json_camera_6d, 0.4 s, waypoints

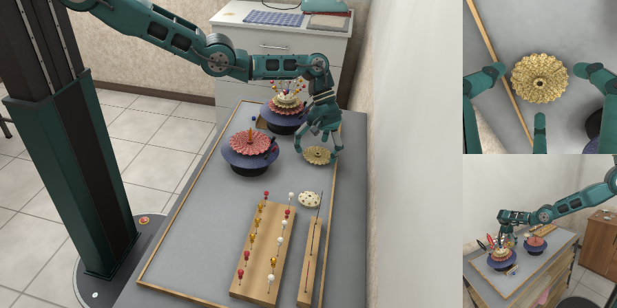R 262 -17 1014, 1 78 63, -51 -54 67, 98, tips 0 -58 153, 49 28 153, -49 29 153. Base. Camera 675, -1 -78 -63
{"arm": {"position": [0.262, -0.017, 1.014], "rotation": [-0.859, 0.329, -0.392, -0.512, -0.539, 0.669], "gripper": 0.098, "thumb": [0.000, -0.058, 0.153], "index": [0.049, 0.028, 0.153], "middle": [-0.049, 0.029, 0.153]}, "base": [0.000, 0.000, 0.000]}

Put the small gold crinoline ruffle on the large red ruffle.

{"arm": {"position": [0.263, -0.003, 1.027], "rotation": [-0.866, 0.322, -0.384, -0.501, -0.540, 0.676], "gripper": 0.098, "thumb": [0.000, -0.058, 0.153], "index": [0.049, 0.029, 0.153], "middle": [-0.049, 0.029, 0.153]}, "base": [0.000, 0.000, 0.000]}
